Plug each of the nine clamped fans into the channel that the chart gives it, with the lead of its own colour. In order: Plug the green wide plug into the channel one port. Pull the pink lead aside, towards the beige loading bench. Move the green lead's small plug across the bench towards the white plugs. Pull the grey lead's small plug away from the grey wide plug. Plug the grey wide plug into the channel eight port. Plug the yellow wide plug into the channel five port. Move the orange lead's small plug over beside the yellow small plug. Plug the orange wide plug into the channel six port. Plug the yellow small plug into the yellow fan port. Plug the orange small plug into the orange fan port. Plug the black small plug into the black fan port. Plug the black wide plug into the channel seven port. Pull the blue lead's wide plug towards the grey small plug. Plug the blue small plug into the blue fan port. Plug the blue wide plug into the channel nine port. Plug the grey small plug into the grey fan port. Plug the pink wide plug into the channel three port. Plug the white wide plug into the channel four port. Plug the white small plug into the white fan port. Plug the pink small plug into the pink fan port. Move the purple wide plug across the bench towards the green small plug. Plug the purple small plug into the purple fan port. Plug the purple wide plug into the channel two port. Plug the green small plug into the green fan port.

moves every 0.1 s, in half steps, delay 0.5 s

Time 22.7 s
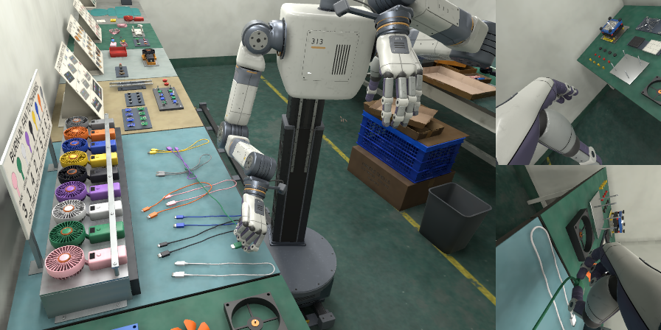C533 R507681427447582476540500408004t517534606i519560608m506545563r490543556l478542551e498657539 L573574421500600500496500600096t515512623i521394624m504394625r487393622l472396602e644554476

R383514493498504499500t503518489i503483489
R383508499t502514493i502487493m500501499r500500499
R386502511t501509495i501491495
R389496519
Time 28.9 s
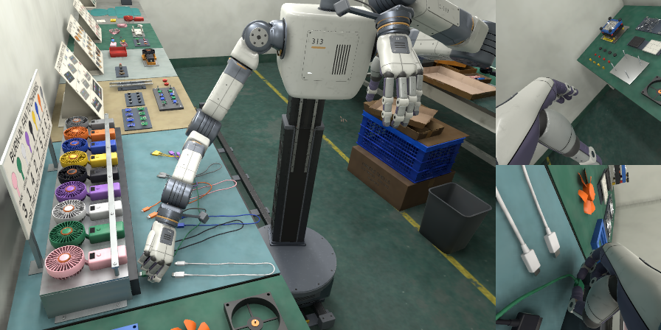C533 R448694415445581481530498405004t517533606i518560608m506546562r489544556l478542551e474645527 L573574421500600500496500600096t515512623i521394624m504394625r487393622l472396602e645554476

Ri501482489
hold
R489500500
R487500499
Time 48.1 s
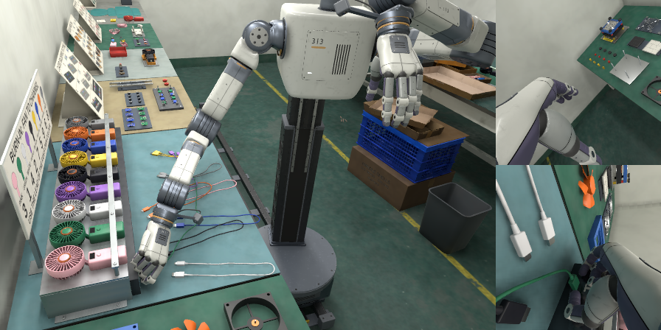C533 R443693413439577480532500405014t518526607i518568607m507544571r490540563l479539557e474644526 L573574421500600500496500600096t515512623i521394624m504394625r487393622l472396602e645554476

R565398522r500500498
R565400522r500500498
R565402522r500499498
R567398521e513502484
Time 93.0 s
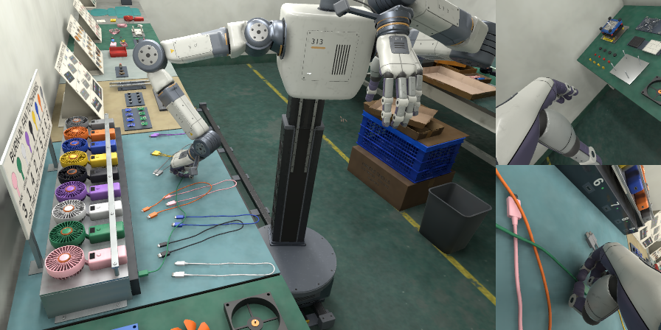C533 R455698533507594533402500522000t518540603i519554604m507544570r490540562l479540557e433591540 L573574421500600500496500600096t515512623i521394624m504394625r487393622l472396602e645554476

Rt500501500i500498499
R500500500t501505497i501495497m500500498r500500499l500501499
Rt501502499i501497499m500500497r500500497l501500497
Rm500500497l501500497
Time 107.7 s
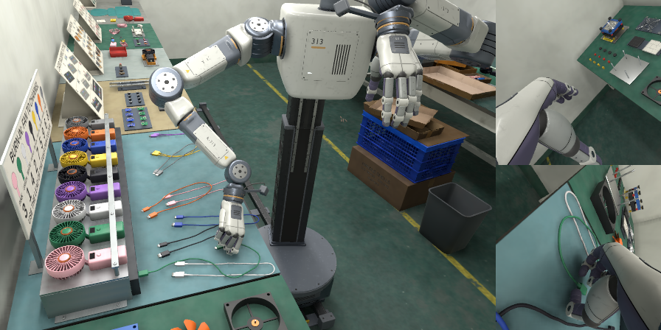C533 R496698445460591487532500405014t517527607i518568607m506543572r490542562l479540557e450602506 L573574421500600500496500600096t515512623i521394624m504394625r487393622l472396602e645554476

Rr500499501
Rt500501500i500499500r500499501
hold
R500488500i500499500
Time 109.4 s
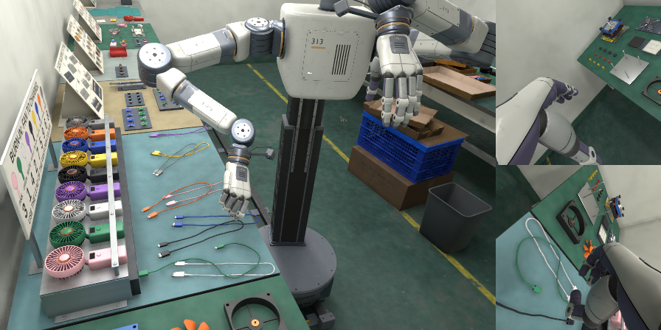C533 R499664446461591486532499405013t517527606i517567607m507543574r490540566l479539559e442587511 L573574421500600500496500600096t515512623i521394624m504394625r487393622l472396602e645554476

hold
hold
hold
R497502501
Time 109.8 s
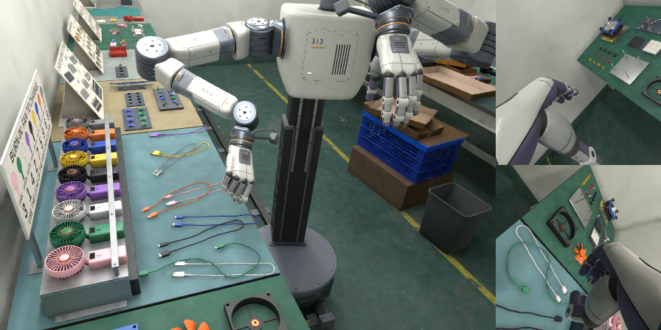C533 R500654446461591486532500405014t517526607i517567607m506543574r490540566l479539559e441583513 L573574421500600500496500600096t515512623i521394624m504394625r487393622l472396602e645554476

R491506500
R486512503497502501500
R479516504495504502500
R473520508495504502500
R467524510494504504500e488516527
R462528512492504503500e487520534
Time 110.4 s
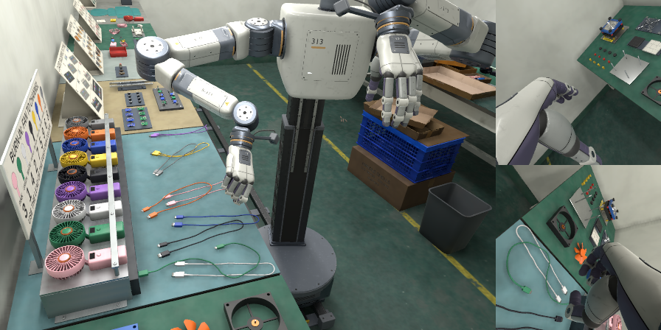C533 R500654446460591487532500405014t517526607i517567607m506543574r490540566l479539559e441583513 L573574421500600500496500600096t515512623i521394624m504394625r487393622l472396602e644554476

R454532515491506505500e485520539
R446532518491506507500e486516542
R441534525489506510500e485512544
R439534530488504512500e484508547
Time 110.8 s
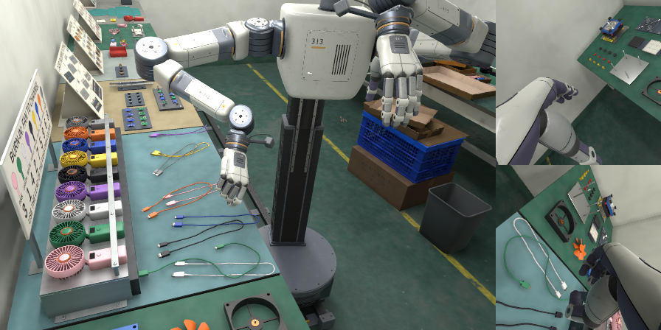C533 R495657447459590485530498405014t517526607i517567607m506543574r490540566l479539559e440584515 L573574421500600500496500600096t515512623i521394624m504394625r487393622l472396602e644554476

R434534537487502514500e485504550
R430530541489500515500e485500555
R428526545490498518500e485492555
R426522549489496519500e486484553
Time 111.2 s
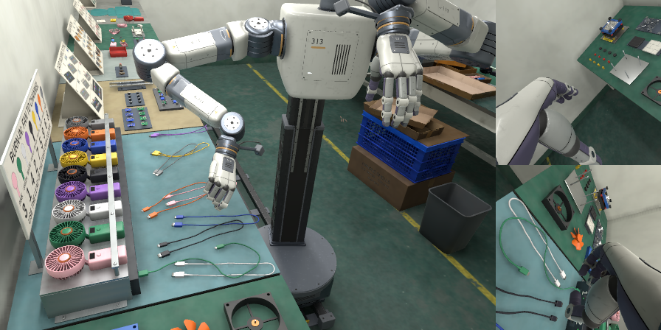C533 R485664451454587481526493404014t517526607i517567607m506543574r490540566l479539559e436588524 L573574421500600500496500600096t515512623i521394624m504394625r487393622l472396602e645554476

R428520556490492522500e488480553
R427518562492490523500
R429514567494488524500
R429512572496486524500
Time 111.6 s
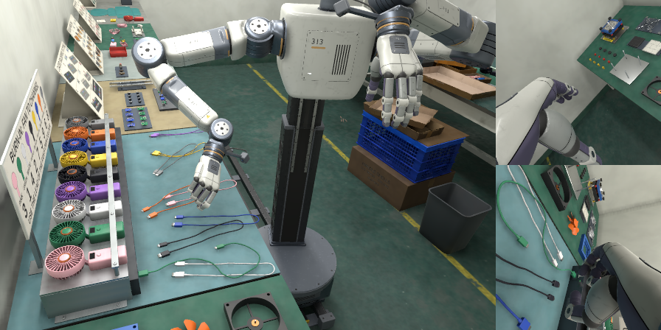C533 R473669457447581476526488404014t517526607i517567607m506543574r490540566l479539559e434589532 L573574421500600500496500600096t515512623i521394624m504394625r487393622l472396602e645554476

R431510577498484525500
R435510585500484524500
R436508592500484524500e499456517 Le498500499
R441504596499482522500e499454506
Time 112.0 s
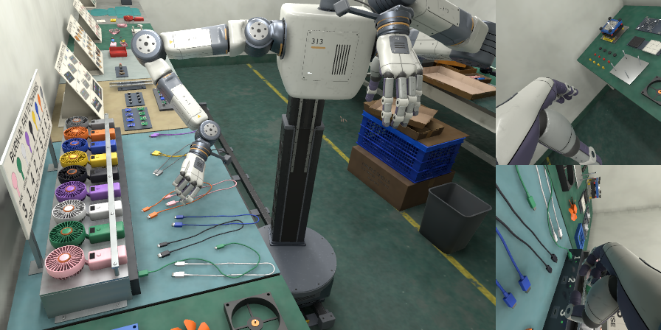C533 R459672467437571468533487407014t517526607i517567607m506543574r490540566l479539559e432585542 L573574421500600500496500600096t515512623i521394624m504394625r487393622l472396602e645554476

R445500601501480518500e502456496
R450496605504476515500e502452495
R465492596505476509500e503460493
R473486591507474505500e505462485
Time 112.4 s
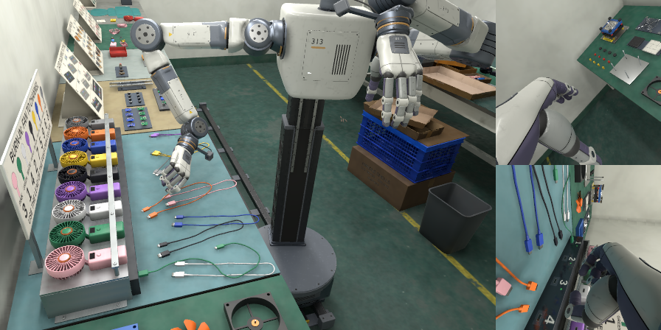C533 R446674482431560460544492411014t517526607i517567607m506543574r490540566l479539559e430577549 L573574421500600500496500600096t515512623i521394624m504394625r487393622l472396602e645554476

R484484587508472501500e505466478
R490482583512470498500e506466476
R496482579513472495500e507474475
R500480574513472490500e507476475
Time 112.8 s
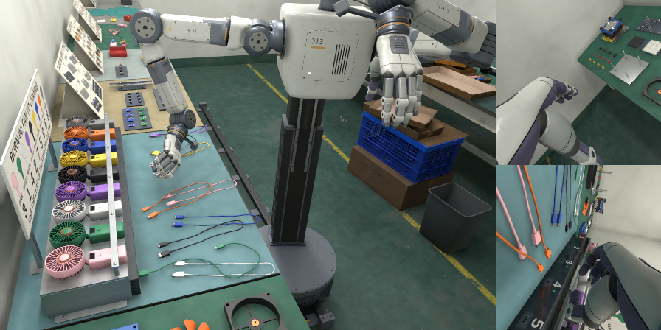C533 R436673501431553451557498418014t517526607i517567607m506543574r490540566l479539559e431569549 L573574421500600500496500600096t515512623i521394624m504394625r487393622l472396602e645554476

R505480570514474489500e507482475
R507480564516476487500e507484475
R509480559516480487500e507488475
R510482552515482487500e506490476
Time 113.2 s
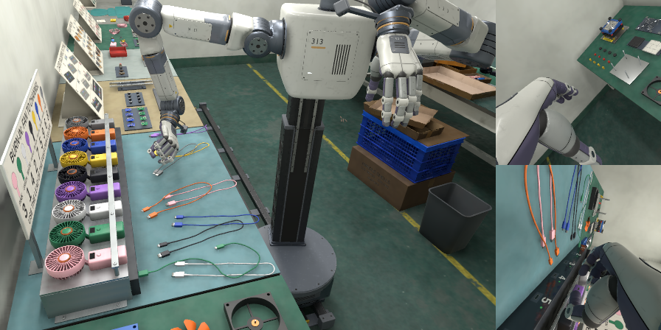C533 R434670517441556442572503430014t517526607i517567607m506543574r490540566l479539559e432562546 L573574421500600500496500600096t515512623i521394624m504394625r487393622l472396602e644554476

R510482546514484489500e506494476
R507484538511486490500e505496478
R506486531510488491500
R505490524508492492500
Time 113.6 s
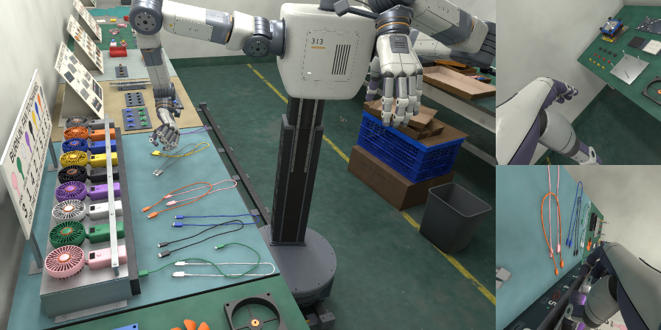C533 R435666530456565439583503444014t517526607i517567607m506543574r490540566l479539559e433558541 L573573421500600500496500600096t515512623i521394624m504394625r487393622l472396602e644554476

R504492517506496496500
R503498508503498497500
R501500503
hold
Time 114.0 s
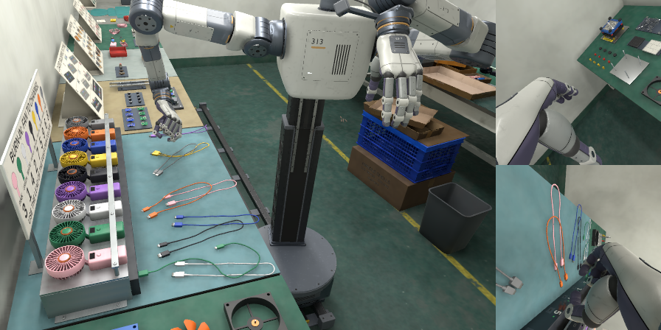C533 R437663539467574441588501453014t517526607i517567607m506543574r490540566l479539559e434556536 L573574421500600500496500600096t515512623i521394624m504394625r487393622l472396602e644554476

hold
hold
R496520498
R490542498
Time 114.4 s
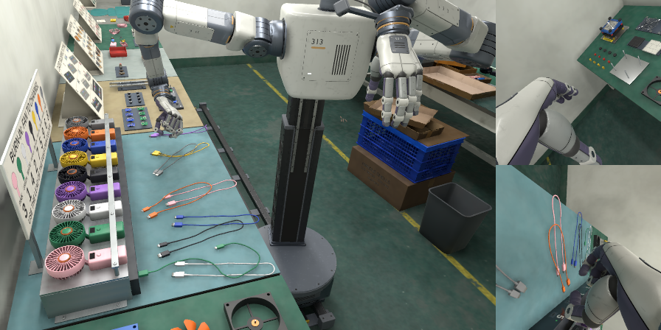C533 R438662542471577442590500455014t517526607i517567607m506543574r490540566l479539559e434556535 L573574421500600500496500600096t515512623i521394624m504394625r487393622l472396602e644554476

R485568495
R481580494
R484576493
R486560496
R494532499
R498512499
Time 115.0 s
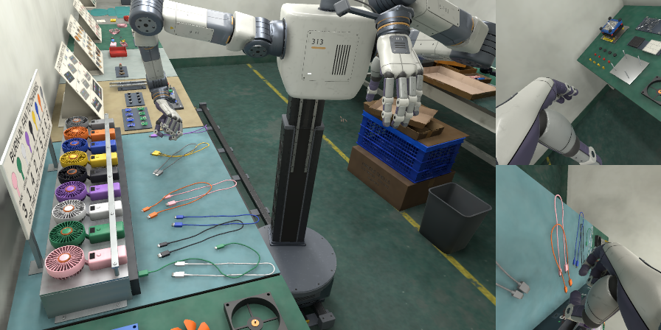C533 R438666541471577442590500456014t517526607i517567607m506543574r490540566l479539559e434558536 L573574421500600500496500600096t515512623i521394624m504394625r487393622l472396602e644554476

hold
hold
hold
R500500500
